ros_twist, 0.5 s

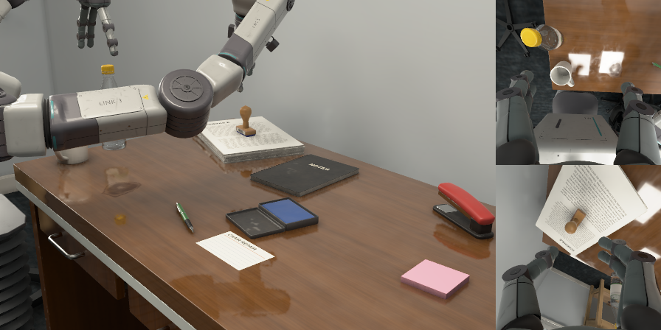R 806 -133 187, 16 35 -92, -86 -41 -30, 60, tips 0 -39 145, 12 38 147, -12 38 146. L 490 -4 283, 0 0 -100, 0 -100 0, 126, tips 0 75 145, 12 -74 147, -12 -74 147. Camera -117 -1343 495, 58 75 -33, 79 -61 -1

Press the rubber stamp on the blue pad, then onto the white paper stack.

right_twist: {linear: {x: 0.001, y: 0.000, z: -0.003}, angular: {x: 0.00, y: 0.00, z: 0.00}}
right_gripper: {position: 0.060}
right_thumb: {thumb_x: 0.000, thumb_y: 0.000, thumb_z: 0.000}
right_index: {index_x: 0.000, index_y: 0.000, index_z: 0.000}
right_middle: {middle_x: 0.000, middle_y: 0.000, middle_z: 0.000}
left_twist: {linear: {x: 0.000, y: 0.000, z: 0.000}, angular: {x: 0.00, y: 0.00, z: 0.00}}
left_gripper: {position: 0.126}
left_thumb: {thumb_x: 0.000, thumb_y: 0.000, thumb_z: 0.000}
left_index: {index_x: 0.000, index_y: 0.000, index_z: 0.000}
left_middle: {middle_x: 0.000, middle_y: 0.000, middle_z: 0.000}
